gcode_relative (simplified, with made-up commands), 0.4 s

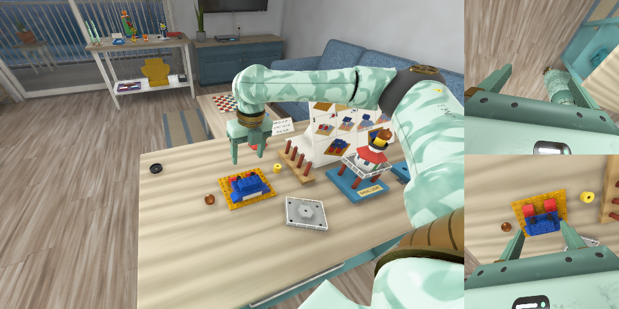R 491 -309 908, 0 0 -100, -23 -97 0, 70. L 533 383 1063, 0 0 -100, 0 -100 0, 110. Base. Camera 179 -46 1279, 62 -41 -67, -56 -83 0

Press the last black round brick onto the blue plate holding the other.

T1 G91 G1 X-7.9 Y-88.5 Z17.9
